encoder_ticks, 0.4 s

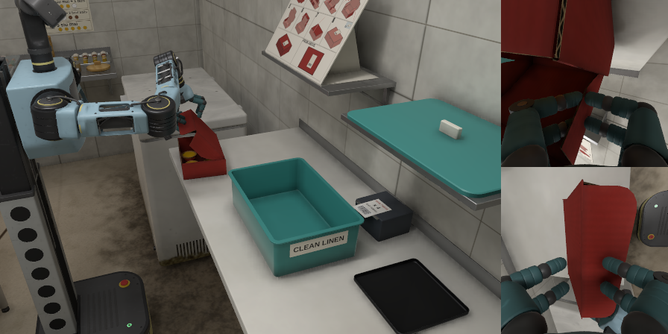R joints 85 15 -76 97 68 -102 -98, 486 3 1029, 31 -3 -95, -95 9 -31, 42, tips 19 -29 113, 19 29 113, -19 29 113, -19 -28 113. L joints 1 35 -26 124 -163 30 116, 526 94 958, 83 -50 -24, 48 86 -16, 0, tips 18 8 109, 19 -9 109, -19 -9 109, -19 7 109. Torso joints 697. Base. Camera 232 -1380 1602, 28 83 -48, 94 -33 -1
3020,2216,1184,3150,2826,893,938,42,19,-29,113,19,29,113,-19,29,113,-19,-28,113,2058,2447,1757,3459,189,2390,3365,0,18,8,109,19,-9,109,-19,-9,109,-19,7,109,697,0,0,2048

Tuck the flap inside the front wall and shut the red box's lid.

3018,2214,1181,3151,2823,893,948,42,19,-29,113,19,30,114,-19,30,113,-19,-29,112,2058,2448,1757,3458,191,2387,3366,0,18,7,109,19,-4,105,-19,-5,106,-19,6,109,697,0,0,2048
